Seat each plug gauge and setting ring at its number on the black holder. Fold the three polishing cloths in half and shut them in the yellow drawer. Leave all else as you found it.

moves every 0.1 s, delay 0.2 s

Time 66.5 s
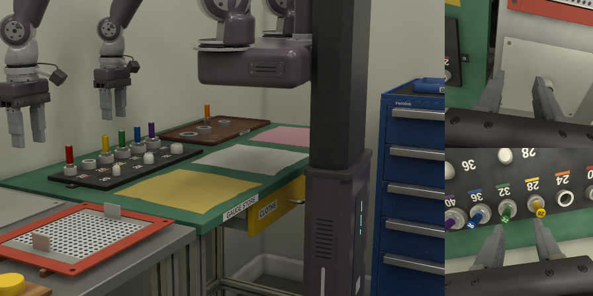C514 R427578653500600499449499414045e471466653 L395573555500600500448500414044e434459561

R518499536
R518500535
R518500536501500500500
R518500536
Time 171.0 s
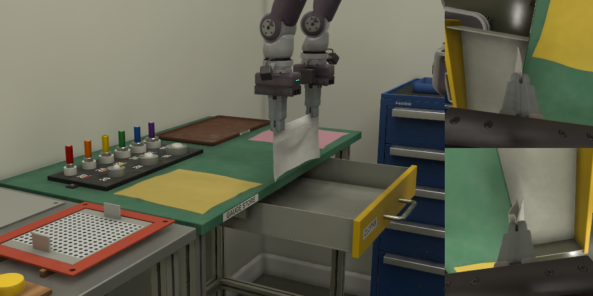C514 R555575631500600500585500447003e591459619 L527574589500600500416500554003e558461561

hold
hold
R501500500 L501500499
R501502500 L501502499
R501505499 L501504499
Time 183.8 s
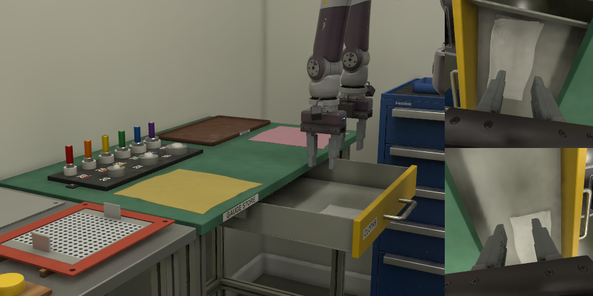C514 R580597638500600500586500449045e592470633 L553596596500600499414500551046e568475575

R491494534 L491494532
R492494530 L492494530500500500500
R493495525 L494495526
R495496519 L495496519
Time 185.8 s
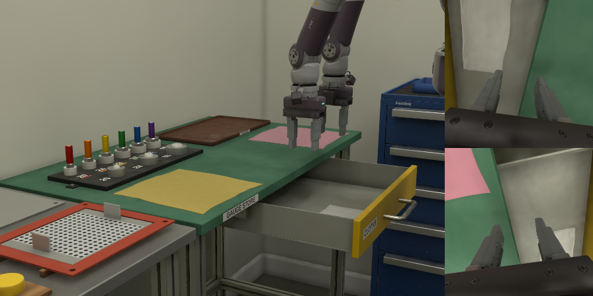C514 R574593662500600501586500449050e597472645 L547592619500600500414500551050e569482583

B523464499
B527457499
B531452500
B534448500
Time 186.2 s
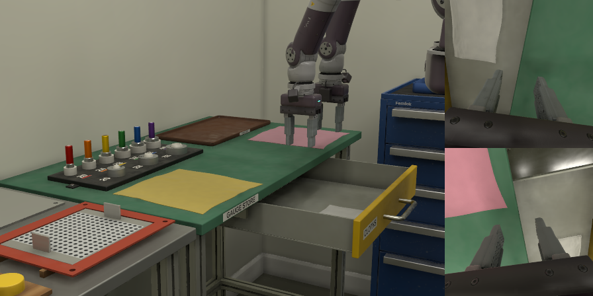C514 R573594681500600501586500449050e597472663 L546593639500600500414500552050e569482601

B535446499
B535446499
B534447500
B533449500
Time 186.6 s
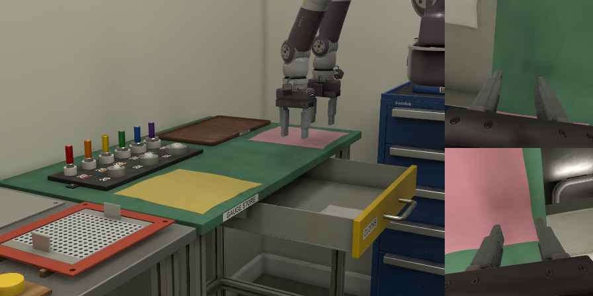C514 R573593706500600501586500449050e596472691 L545593664500600500414500552050e568482629

B530453499
B526460499
R500498497500500500500 B521467500
B516476500
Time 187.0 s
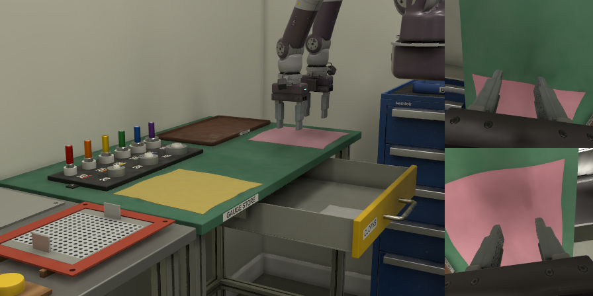C514 R573594732500600500586500448050e596472715 L545593690500600499414500552050e568482654

B510485500
B504493500
R501498497
hold
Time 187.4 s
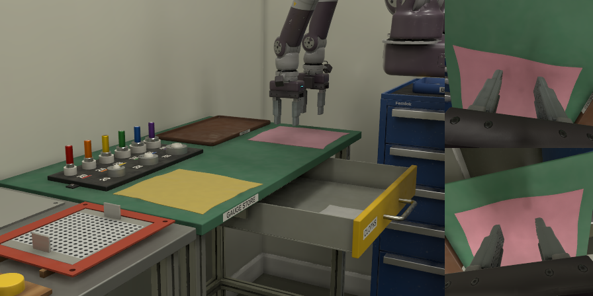C514 R572594743500600500586500449050e595472724 L545593701500600499414500552050e567481662

hold
hold
hold
hold
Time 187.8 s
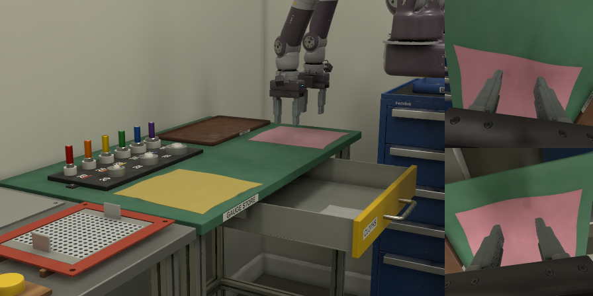C514 R572593743500600500586500449050e596472724 L545593700500600500414500552050e568482662

hold
hold
R500504499 L500504498
R500509499 L500509499
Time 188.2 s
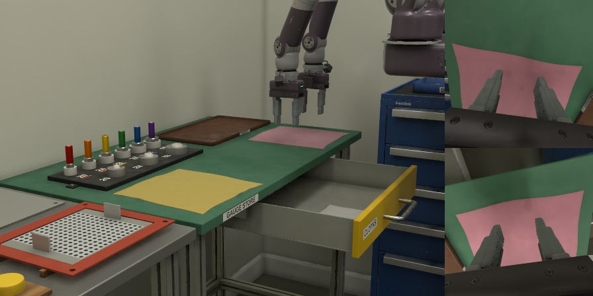C514 R572593743500600500586500448050e596472724 L545593701500600500414500552050e568482662

R500513500 L500513499
R500516500 L500515499
R500517499 L501516498
R500516499 L501516498501499500500
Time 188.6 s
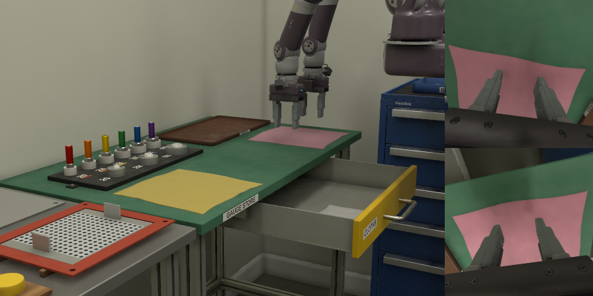C514 R572599743500600500586500449050e594477725 L545598701500600500414500552050e567487663

R499513499500499500500 L500513499
R500510499 L500510498
R500505499 L500505499
R500501499
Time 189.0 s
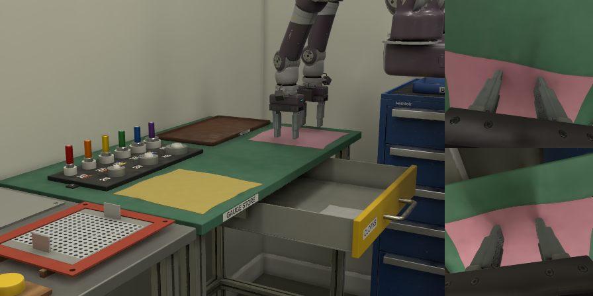C514 R572606743500600500586499449050e593484726 L545605701500600500414500551050e567492664

hold
hold
L501500498
R501502499 L501503498
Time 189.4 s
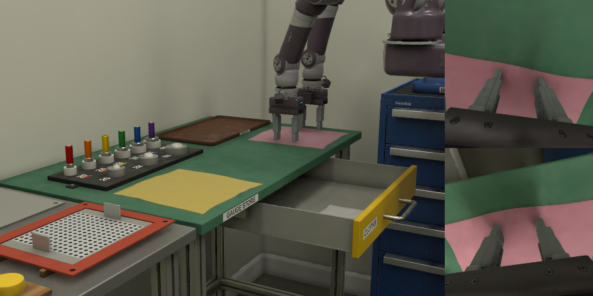C514 R572606743500600500586500449050e593484726 L545605701500600500414500551050e567493664

R501505499 L500505499
R500505499 L500504499
R500503499 L500503499
R500501499 L501503499
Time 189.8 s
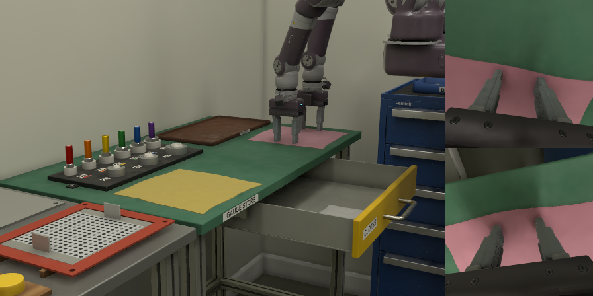C514 R572608743500600500586500449050e593486726 L545607700500600500414500551050e566495664

hold
R500502499 L501502499
hold
hold
R500501499500500501500
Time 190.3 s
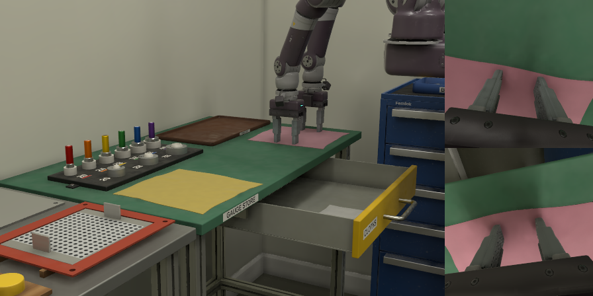C514 R572609743501600500586499449050e593486726 L545607701500600500414499551050e567495664

hold
hold
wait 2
R500502499500500500500 L501501499500500500500
hold
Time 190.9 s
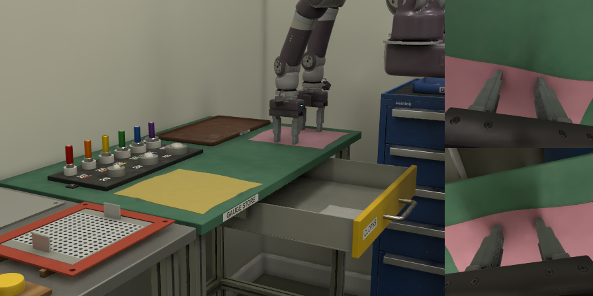C514 R572609743500600500586500449050e593486727 L545607701499600500414499551050e567495664

R500501499500500500494 L500502499500500500495
hold
hold
L501501498
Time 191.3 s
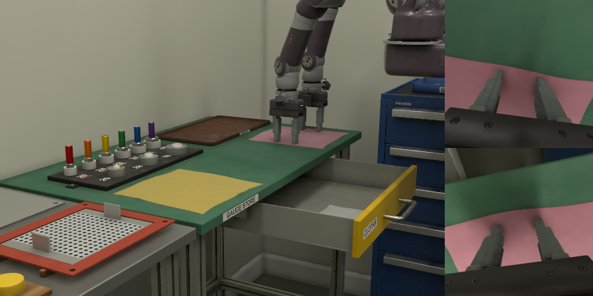C514 R572609743501600500586499449045e593487726 L545607701499600500414499551045e567495664

R501502499500500501494 L501502498500500499493
hold
R501501499500500500494 L501502498500500500494
hold
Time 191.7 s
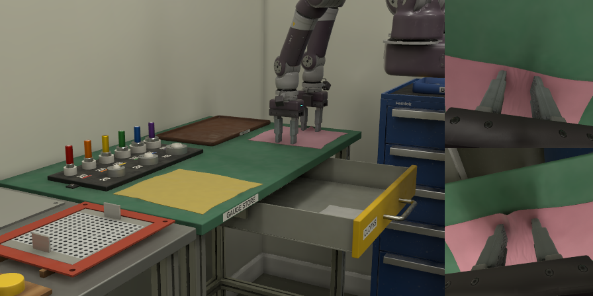C514 R572608743500600500586500449039e593486727 L545607701500600500414499551039e567495664

R500501499500500500494 L501502498500500500494
hold
R500502499500500500493 L501502498500500499494
hold
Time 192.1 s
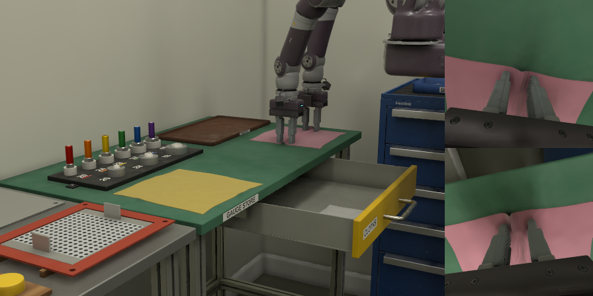C514 R572608743501600500586499449029e593486726 L545607701499600501414499551028e567495664

R500501499500500500494 L501502498500500500493
hold
R501502499500500501493 L501502498500500500494
hold
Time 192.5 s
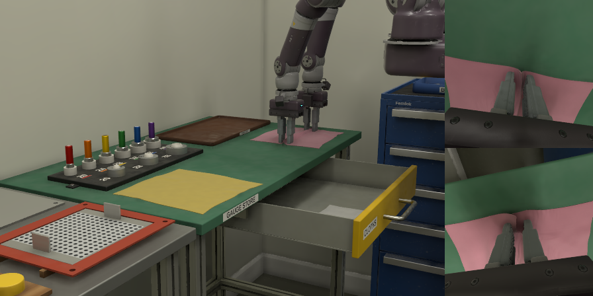C514 R572608743501600500586499449018e593486726 L545607701499600501414499551017e567495664

R501501498500500500496 L501502498500500499496
hold
R500502499500500500497
hold
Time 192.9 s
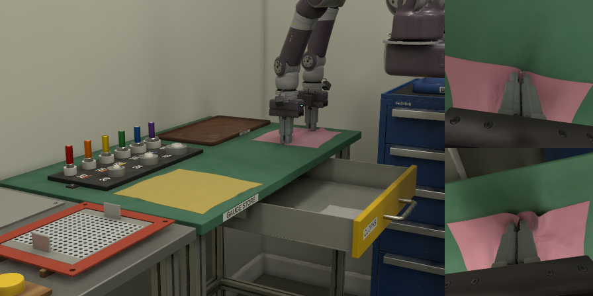C514 R572608743500600500586500449007e593486726 L545607701500600501414499551006e566495664

R500501499 L501502498500500500495
hold
hold
R500501499500500500490
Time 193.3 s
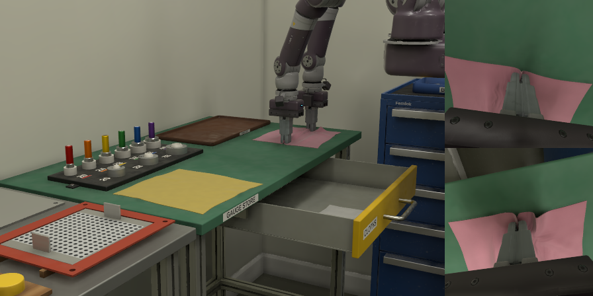C514 R572608743500600500586499449003e593486726 L545607701499600501414499551002e567495664

L501503498
hold
hold
R500499499 L501500498
R500495499 L501496498
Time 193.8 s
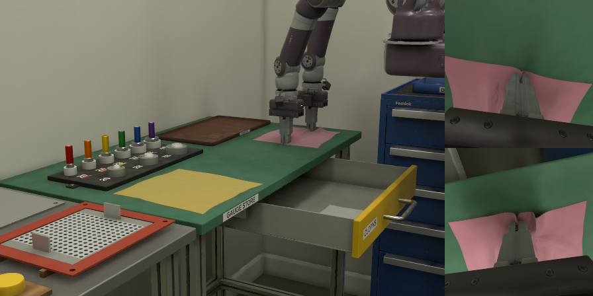C514 R572608743501600500586499449003e593486726 L545607701499600501414499551002e566495664

R500489499 L501490498
R501484499 L501484498
R502480499 L501481498
R501478499 L501479499
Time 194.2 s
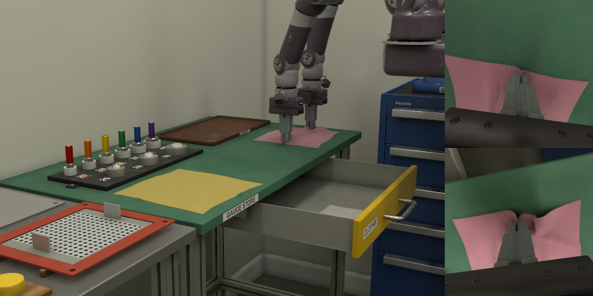C514 R572604743500600500586500449003e593483726 L545603700500600501414499551002e567491663

R500478499 L500478499
R500478499 L500478499
R501478498 L500478498
R501478498 L500478498
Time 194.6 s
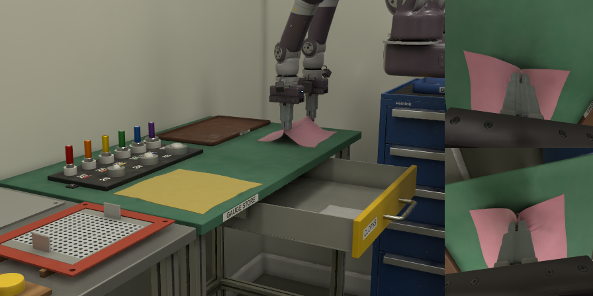C514 R572595743500600500586500449003e595474725 L545594701500600501414499551002e567483662

R501478499 L500478499
R500478499 L500478499
R500478499 L500477499
R500478499 L500478499
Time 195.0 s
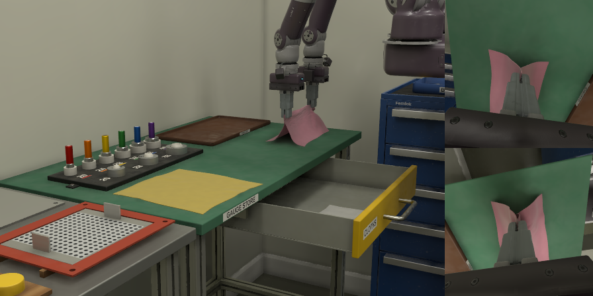C514 R572586743500600500586499449003e597466723 L545585701500600501414499551002e568475661

R501480499 L500480499
R501482499 L501483499
R501487499 L501488498
R500492499 L500492499
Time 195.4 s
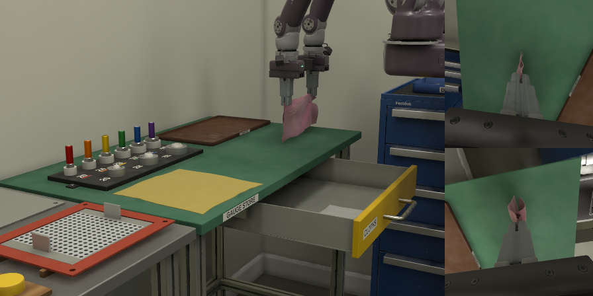C514 R572577743500600500586500449003e600459721 L545576701500600501414499551002e570469659

R500496499 L500496499
L500498499
hold
R501499498
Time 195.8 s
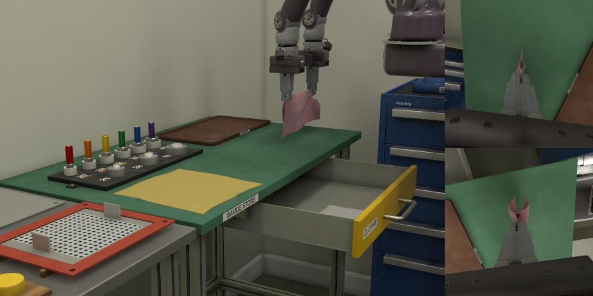C514 R572575743501600500586499449003e601458720 L545574700500600501414500551002e570467658

hold
hold
hold
hold
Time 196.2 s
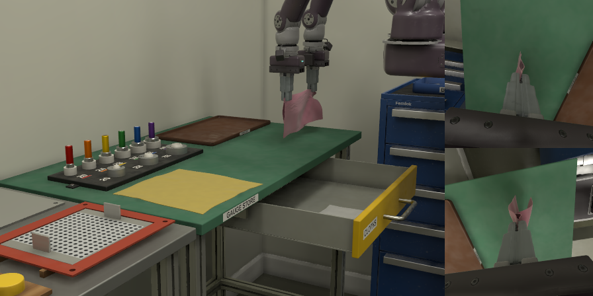C514 R572575743501600500586499449003e601458720 L545574701500600501414500551002e570467658

hold
hold
B498502500
B493509500
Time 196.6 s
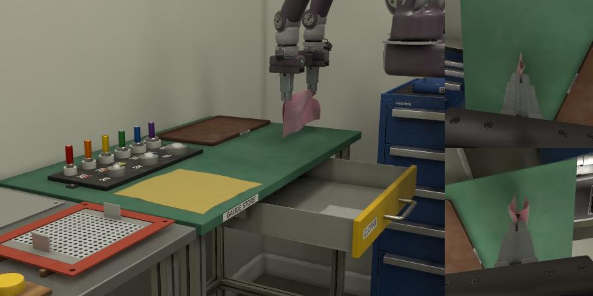C514 R572575743501600500586499449003e601458720 L545574701500600501414500551002e570467658

B485518500
B477528500
B470536500
B465542500
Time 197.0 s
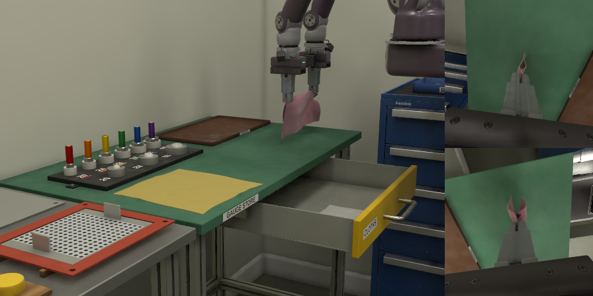C514 R573576735501600499586499449003e602458711 L546575692500600500414500551002e571467649

B462546500
B461548500
B460548500
B461546500
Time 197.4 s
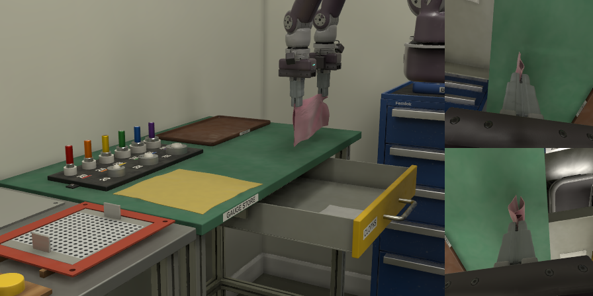C514 R577575708501600500586499449003e606458685 L550574665500600501414499551002e575467623

B465543500
B469537500
B475530500
B482521500
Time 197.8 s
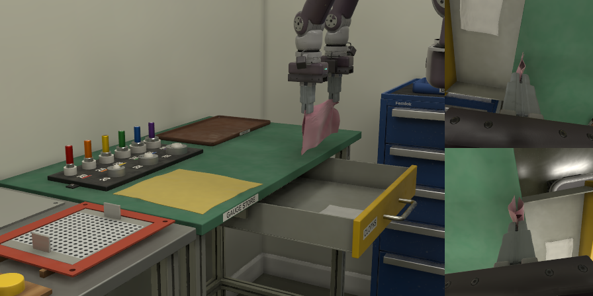C514 R581575683501600500586500449003e609458661 L553574641500600501414499551002e578468599

B490512500
hold
hold
hold
